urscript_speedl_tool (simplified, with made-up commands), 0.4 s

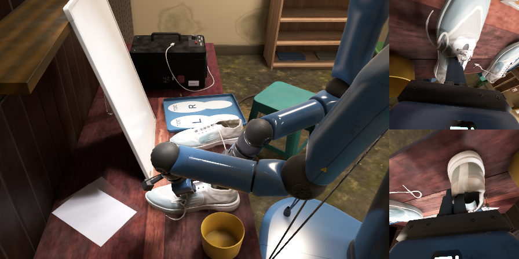R 89 768 759, -42 91 5, -14 -1 -99, 8. L -5 746 708, 26 88 39, -15 -36 92, 0. Base. Camera 825, 1 60 80, 100 -1 0

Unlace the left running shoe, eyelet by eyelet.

right: speedl(in_tool([0.000, 0.000, 0.000, 0.00, 0.00, 0.00]), a=5)
right: rq_move(255)
left: speedl(in_tool([-0.010, 0.052, -0.030, 0.06, 0.30, 0.13]), a=5)
left: rq_move(255)
set_base([0.000, 0.000, 0.000])
